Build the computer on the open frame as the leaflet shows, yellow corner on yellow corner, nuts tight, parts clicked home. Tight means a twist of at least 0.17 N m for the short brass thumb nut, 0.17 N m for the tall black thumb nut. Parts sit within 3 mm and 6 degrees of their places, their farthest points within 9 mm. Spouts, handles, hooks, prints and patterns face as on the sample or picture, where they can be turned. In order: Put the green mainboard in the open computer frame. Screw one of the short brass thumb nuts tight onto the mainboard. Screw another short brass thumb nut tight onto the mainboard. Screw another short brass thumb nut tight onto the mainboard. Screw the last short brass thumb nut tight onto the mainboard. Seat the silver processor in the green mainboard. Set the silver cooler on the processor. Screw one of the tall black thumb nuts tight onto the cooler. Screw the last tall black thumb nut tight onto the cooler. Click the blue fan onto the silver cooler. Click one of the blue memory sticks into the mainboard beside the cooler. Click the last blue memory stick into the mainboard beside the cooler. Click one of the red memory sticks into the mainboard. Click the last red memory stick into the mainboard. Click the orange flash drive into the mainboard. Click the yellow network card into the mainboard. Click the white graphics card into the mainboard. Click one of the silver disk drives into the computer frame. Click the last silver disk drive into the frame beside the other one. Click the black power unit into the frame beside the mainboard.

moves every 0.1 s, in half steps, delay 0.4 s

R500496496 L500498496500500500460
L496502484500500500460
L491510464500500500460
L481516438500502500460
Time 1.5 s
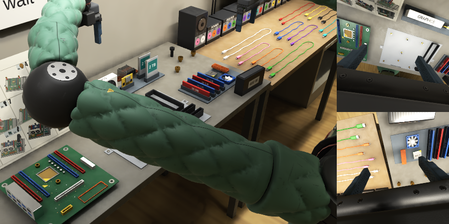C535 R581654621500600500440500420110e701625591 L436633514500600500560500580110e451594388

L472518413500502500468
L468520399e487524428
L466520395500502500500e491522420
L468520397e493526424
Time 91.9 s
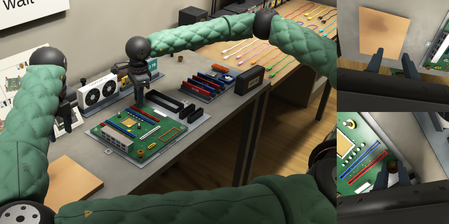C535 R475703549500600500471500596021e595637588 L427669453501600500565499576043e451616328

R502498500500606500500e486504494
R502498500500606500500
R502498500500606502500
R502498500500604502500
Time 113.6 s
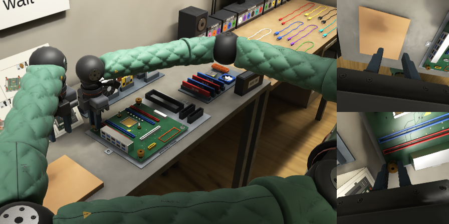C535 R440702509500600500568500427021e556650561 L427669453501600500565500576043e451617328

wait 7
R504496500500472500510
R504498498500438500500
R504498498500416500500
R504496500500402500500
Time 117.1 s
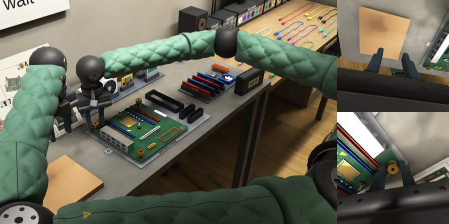C535 R440702509500600500414500449031e556643561 L427669453501600500565499576043e451617328

R504496500500406500500
R504496500500418500469
R502496500500462500500
R502498500500524500500
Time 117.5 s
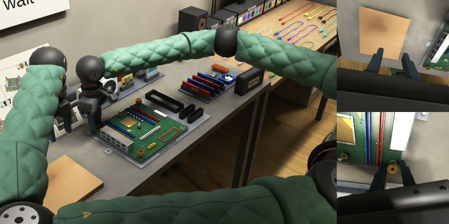C535 R440702509500600500478500402031e556643561 L427669453501600500565500576043e451617328

R504498500500570500500
R504498498500594500500
R504498498500604500500
R504498498500608500500
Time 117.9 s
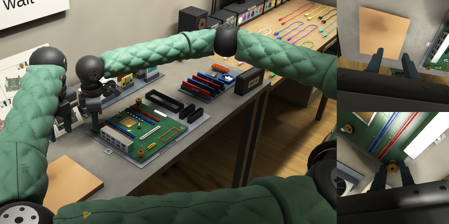C535 R440702509500600500519500402022e556642561 L427669453501600500565500576043e451617328

R504498498500608500500
R504498498500606500500
R504498498500606500500
R504498498500608500500
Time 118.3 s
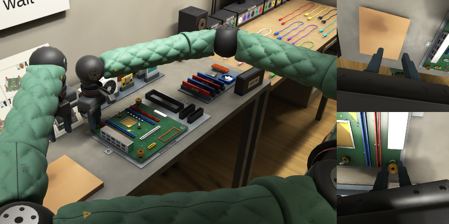C535 R440702509500600500451500413021e556643561 L427669453501600500565500576043e451617328

R504498498500608500500
R504498498500606500500
R504498498500606500500
R504498498500608500500
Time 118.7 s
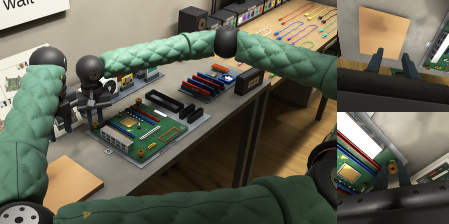C535 R440702509500600500403500475021e556643561 L427669453500600500565500576043e451617328

R504498498500608500500
R504498498500606500500
R504498498500608500500
R504498498500608500500
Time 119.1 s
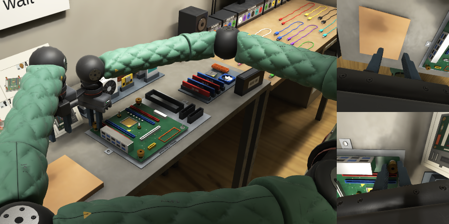C535 R440702509500600500415500553021e556644561 L427669453501600500565499576043e451617328

R504498498500608500500
R504498498500608500500
R504498498500608498500
R504498498500610498500
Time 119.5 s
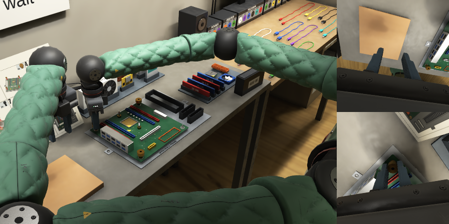C535 R440702509500600500479500598021e557645561 L427669453501600500565499576043e451617328

R504498498500606500500
R504498498500608500500
R504498498500606500500
R504498498500608500500e488508488
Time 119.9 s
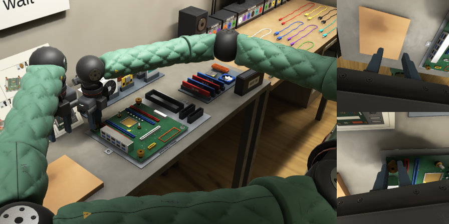C535 R440702509500600500557500582021e556647561 L427669453501600500565499576043e451617328

R504498498500608500500
R504498498500608500500
R504498498500604500500
R504498498500592500500
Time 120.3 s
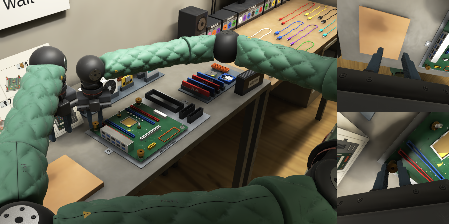C535 R440702509500600500597500526021e556648561 L427669453501600500565499576043e451617328

R504498498500570500500
R504498498500536500500
hold
hold
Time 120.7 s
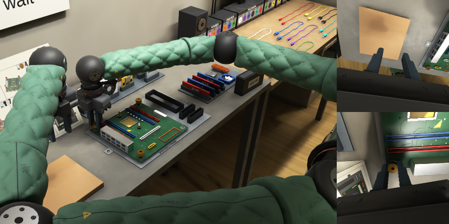C535 R440702509500600500581500442021e556649561 L427669453501600500565499576043e451617328

R504496500
hold
hold
hold
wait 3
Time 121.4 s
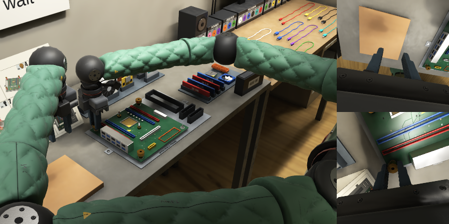C535 R440702509500600500566500425021e556650561 L427669453501600500565499576043e451617328

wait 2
R504498500500470500510
R504498498500438500500
R504498498500416500500
R502496500500402500500
R502496502500394500500
R504496500498394500500
R504496500498392500500
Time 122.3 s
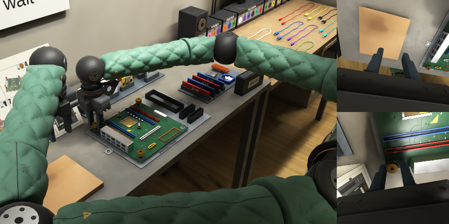C535 R440702509500600500585500448031e556649561 L427669453500600500565500576043e451617328

R502496500500396502500
R502496500500396502500
R504496500500394500500
R504498500500396500500
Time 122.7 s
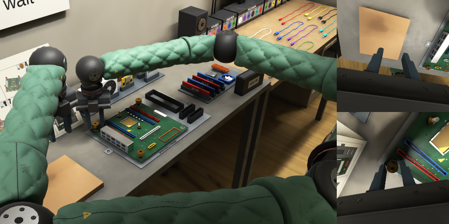C535 R440702509501600499597499526031e556648561 L427669453501600500565499576043e451617328

R502498500500394502500
R502496500500394502500
R502496500500392500500
R504496500500394500500
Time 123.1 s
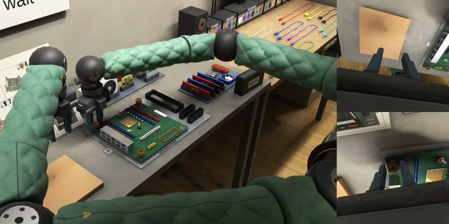C535 R440702509501600500549500587031e556646561 L427669453501600500565500576043e451617328

R504496500500394500500
R504498502500394500500
R502498500498396500500
R502496500498396500500
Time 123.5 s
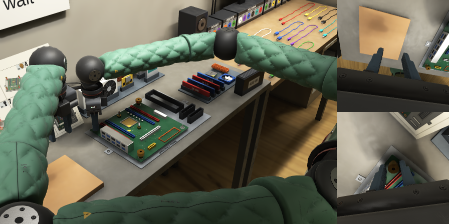C535 R440702509500600500470500596031e556645561 L427669453501600500565500576043e451617328

R502496500500394500500
R504496500500394502500
R504496500500392502500
R502496500500392500500
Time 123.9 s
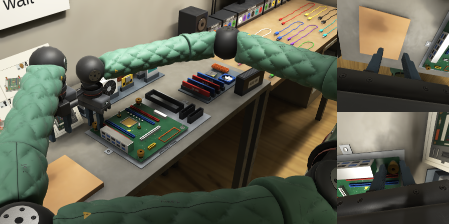C535 R440703509500600500411501545031e556644561 L427669453501600500565500576043e451617328

R502496500500394500500
R502496500500394500500
R504496500500394500500
R504496500500394500500
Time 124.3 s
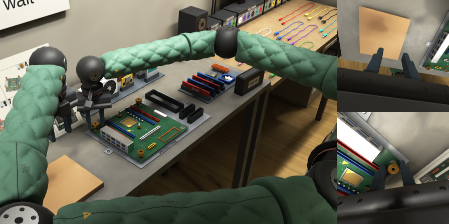C535 R440703509500600500406500466031e557644561 L427669453501600500565500576043e451617328

R504498500500394500500
R502498500500404500500
R502496500500418500469
R502496500500464500500
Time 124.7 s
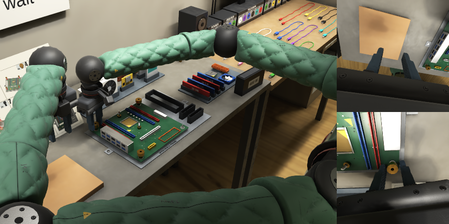C535 R440702509500600500459500409031e556643561 L427669453501600500565499576043e451617328

R504498500500524500500
R504498500500570500500
R504498498500596500500
R504498498500606500500
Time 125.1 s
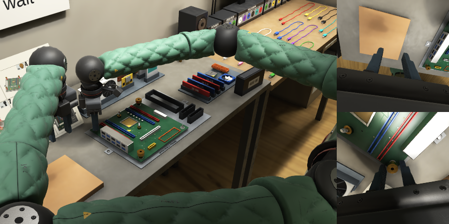C535 R440702509500600500523500403031e556642561 L427669453501600500565499576043e451617328

R504498498500610500500
R504498498500610500500
R504498498500608500500
R504498498500608500500
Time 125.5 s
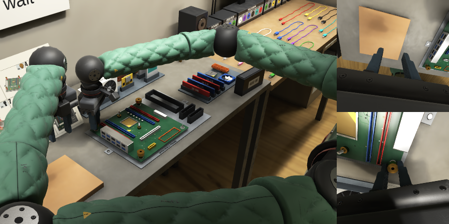C535 R440702509500600500470500405022e556642561 L427669453501600500565500576043e451617328

R504498498500608500500
R504498498500606500500
R504498498500608500500
R504498498500606500500
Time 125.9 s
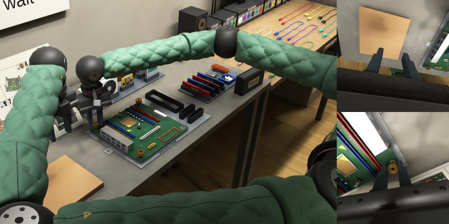C535 R440702509501600500410500457021e556643561 L427669453500600500565500576043e451617328

R504498498500608500500
R504498498500610500500
R504498498500610500500
R504498498500606500500
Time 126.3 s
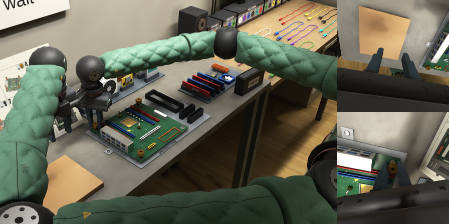C535 R440702509500600500403500524021e556644561 L427669453501600500565499576043e451617328

R504498498500606500500
R504498498500606500500
R504498498500606498500
R504498498500608498500
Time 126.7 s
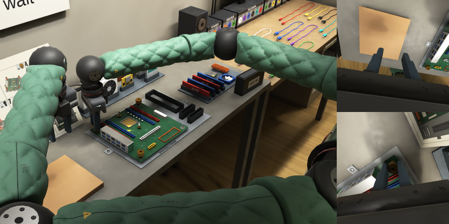C535 R440702509500600500461500592021e556645561 L427669453501600500565499576043e451617328

R504498498500606500500
R504498498500582500500
R504498498500556500500
R504498498500542500500
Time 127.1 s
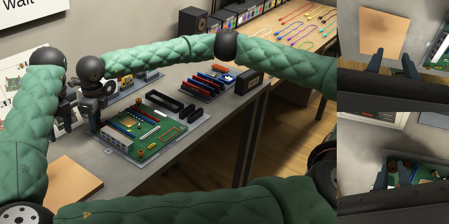C535 R440702509500600500539500592021e556647561 L427669453501600500565500576043e451617328

R504498498500536500500
R504498498500538500500
R504498498500538500500
R504498498500548500500
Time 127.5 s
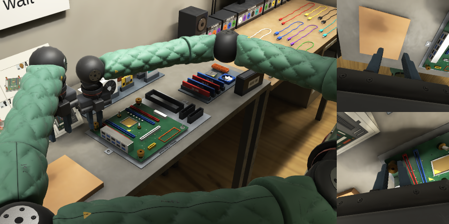C535 R440702509500600500581500558021e556648561 L427669453501600500565500576043e451617328

R504498498500574500500e488506488
R504498498500596500500
R504498498500606500500
R504498498500606500500
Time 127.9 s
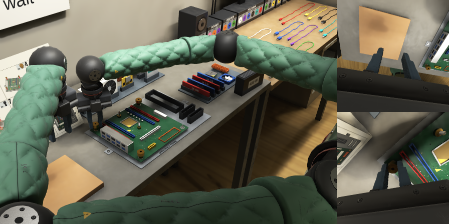C535 R440703509500600500594500533021e556648561 L427669453501600500565499576043e451617328

R504498498500596500500
R504498498498576500500
R504498498498546500500
hold
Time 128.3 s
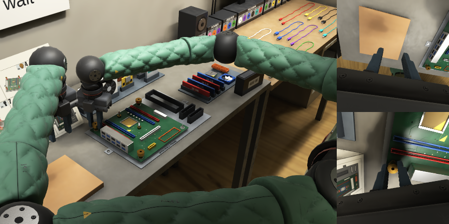C535 R440703509500600500593500463021e556649561 L427669453501600500565500576043e451617328

hold
R504498498500472500510
R504498498500440500500
R504498498498416500500
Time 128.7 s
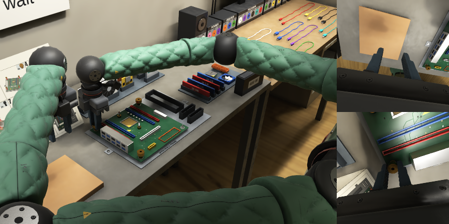C535 R440703509500600500567500426021e556650561 L427669453501600500565499576043e451617328

R502496500498400500500
R502496500500396500500
R502496500500396500500
R504496500500394500500
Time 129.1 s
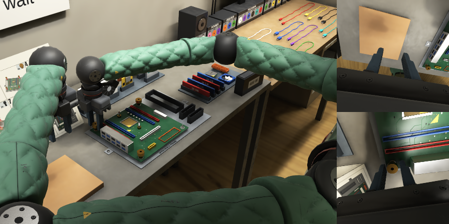C535 R440703509500600500586500449031e556650561 L427669453501600500565499576043e451617328

R504498500500394502500
R504498500500394502500
R502496502500394500500
R502494500500396500500
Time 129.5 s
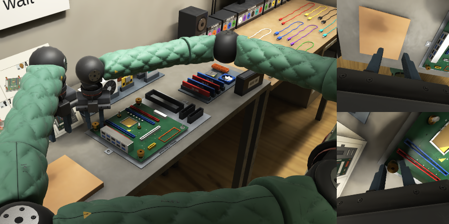C535 R440703509501600500597500525031e556648561 L427669453501600500565499576043e451617328

R502496500500396500500
R502496500500392502500
R504496500500394502500
R504498500500396500500
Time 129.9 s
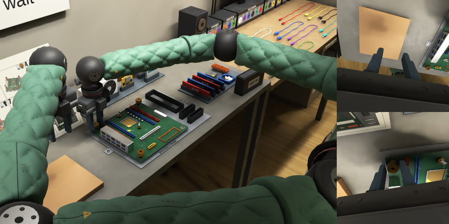C535 R440703509501600500549500587031e556647561 L427669453500600500565500576043e451617328

R504498500500396500500
R502498500500394500500
R502496500500396500500
R504496498500396500500
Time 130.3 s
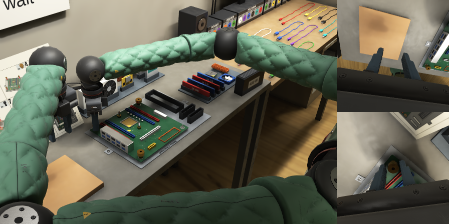C535 R440703509500600500480500598031e556645561 L427669453501600500565499576043e451617328

R504496500500392500500
R502496502500394500500
R502496500498396500500
R502496500498394500500
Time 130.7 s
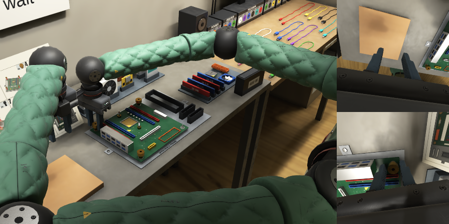C535 R440703509500600500411500545031e556644561 L427669453501600500565499576043e451617328

R502496500500394500500
R504496500500394502500
R504496500500396502500
R504496502500396500500
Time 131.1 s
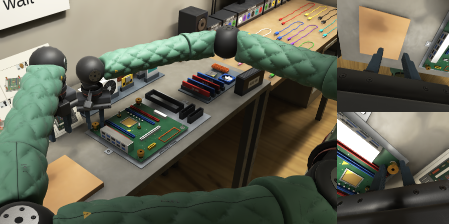C535 R440703509500600500406500467031e556644561 L427669453501600500565500576043e451617328

R502496500500396500500
R502498498500406500500
R504498500500420500469
R504498500500464500500
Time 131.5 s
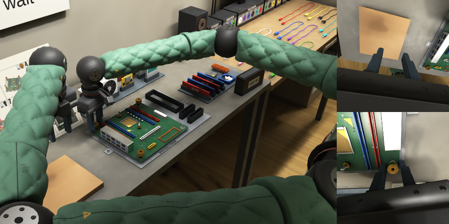C535 R440703509500600500460500409031e557643562 L427669453501600500565500576043e451617328

R504496500500524500500
R502496498500570500500
R502496498500594500500
R502496498500604500500
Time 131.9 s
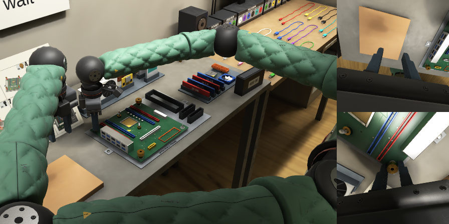C535 R440703509500600500522500402022e556642561 L427669453501600500565499576043e451617328

R504496498500606500500
R504496498500606500500
R504496498500608500500
R504496498500604500500
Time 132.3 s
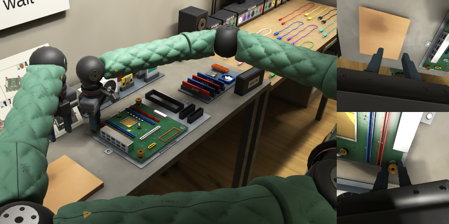C535 R440703509500600500468500405021e556643561 L427669453500600500565500576043e451617328

R504496498500606500500
R504496498500608498500
R504496498500608498500
R504496498500608500500
